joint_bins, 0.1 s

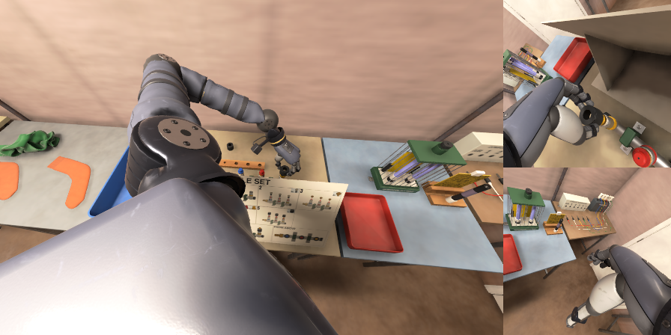R joints -2 119 20 113 104 -62 35, 476 -354 537, 0 0 -100, 100 0 0, 96, tips 15 -12 123, 21 106 124, 4 106 125, -13 107 122, -28 104 102. L joints 54 79 -87 115 96 -33 -43, 392 277 157, 0 0 -100, -43 90 0, 28, tips 15 -25 124, 24 -69 125, 6 -69 125, -10 -43 56, -22 -41 51. Torso joints 888. Base. Head 57 58. Camera 88 57 735, 29 44 -85, 83 -55 0

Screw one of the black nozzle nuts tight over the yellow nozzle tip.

128 128 128 128 128 128 128 255 128 128 128 128 128 128 128 128 128 128 128 128 128 128 128 126 126 127 126 128 130 127 36 128 128 128 128 128 128 128 128 128 128 128 128 128 128 128 128 128 128 128 128 128
